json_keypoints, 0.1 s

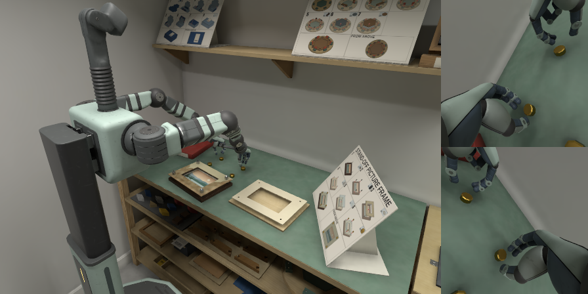R 668 -111 910, 0 1 -100, 98 17 0, 26, tips 12 20 104, 20 57 105, 5 58 106, -9 36 47. L 679 65 911, 0 0 -100, -95 30 0, 26, tips 13 -20 104, 20 -59 105, 6 -58 106, -9 -36 46. Base. Camera -343 -886 1617, 66 61 -43, 68 -74 -1
{"right": {"points": [667.8, -112.1, 1030.1, 645.6, -114.9, 910.1, 690.4, -107.0, 910.2], "thumb": [12.3, 19.8, 104.1], "index": [19.9, 57.4, 105.3], "middle": [4.7, 58.4, 105.5], "ring": [-9.0, 35.7, 47.3]}, "left": {"points": [678.6, 65.0, 1030.9, 656.8, 72.3, 910.9, 700.5, 58.5, 910.9], "thumb": [12.7, -19.8, 104.0], "index": [20.0, -58.5, 105.2], "middle": [5.8, -58.0, 105.6], "ring": [-8.6, -36.1, 46.5]}, "base": [0.0, 0.0, 0.000]}

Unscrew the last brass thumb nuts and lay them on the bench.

{"right": {"points": [653.0, -124.3, 1053.3, 621.0, -119.1, 934.6, 675.7, -116.2, 932.6], "thumb": [12.3, 15.8, 104.1], "index": [19.8, 61.8, 105.3], "middle": [4.6, 64.0, 105.5], "ring": [-9.0, 34.7, 51.3]}, "left": {"points": [664.9, 75.3, 1054.2, 632.5, 75.1, 935.5, 685.4, 65.2, 933.3], "thumb": [12.8, -16.0, 104.1], "index": [20.0, -62.1, 105.2], "middle": [5.8, -63.5, 105.6], "ring": [-8.6, -34.1, 52.5]}, "base": [0.0, -0.1, 0.000]}
